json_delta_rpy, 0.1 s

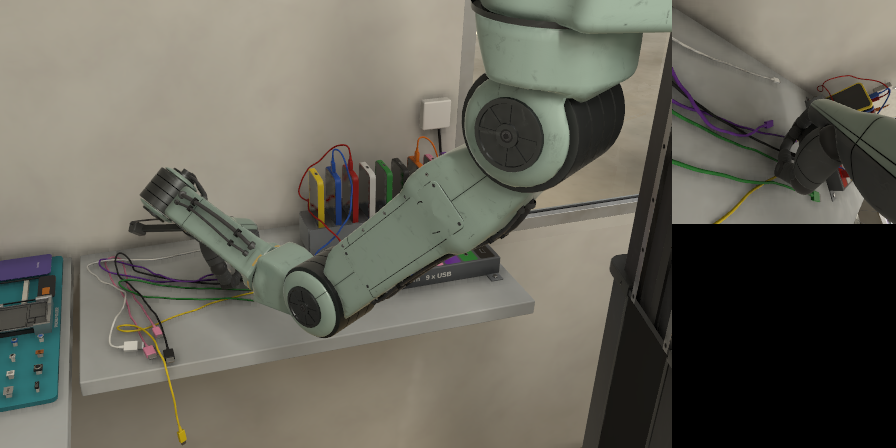R 435 -518 859, -24 10 -96, -40 -92 0, 0, tips 22 49 129, 25 62 131, 8 55 75, -14 51 67. Camera 285 672 1612, -2 -88 -47, -100 2 -1

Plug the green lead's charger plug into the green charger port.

{"arm": {"position": {"x": -3.5, "y": -8.0, "z": 0.1}, "rotation": {"roll": 0.1, "pitch": 0.4, "yaw": 2.8}}}
